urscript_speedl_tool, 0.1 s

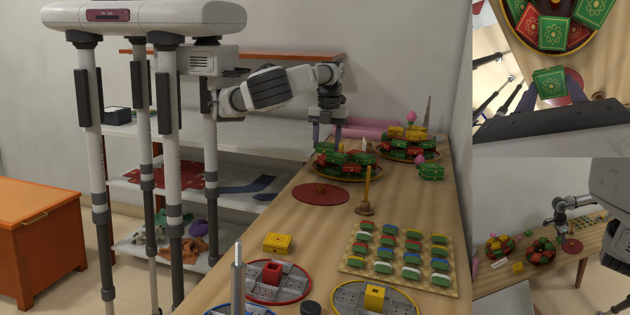R 280 355 1250, 0 100 -1, 91 -1 -42, 54. Base. Camera 479, 0 30 95, 100 -1 0

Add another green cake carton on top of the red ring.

speedl(in_tool([0.227, -0.044, -0.015, -0.01, -0.02, -0.04]), a=5)
rq_move(135)
set_base([0.000, 0.000, 0.00])
